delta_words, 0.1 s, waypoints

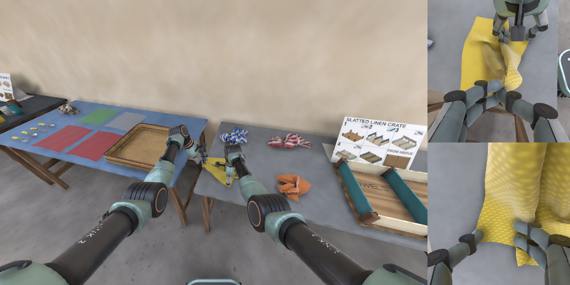R 90 721 478, 0 100 1, 21 -1 98, 41, tips 0 -29 146, 12 29 147, -12 28 147. L -54 615 532, 46 89 8, -17 18 -97, 0, tips 0 5 142, 12 -4 144, -12 -5 145. Base. Head 0 42. Camera 741, 0 67 74, 100 0 0

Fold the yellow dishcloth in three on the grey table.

R down 4 tipaway 1 open 1t500500500i500500500m500500500 L near 1t500479487i500515492m500518491 B500500500 E498500
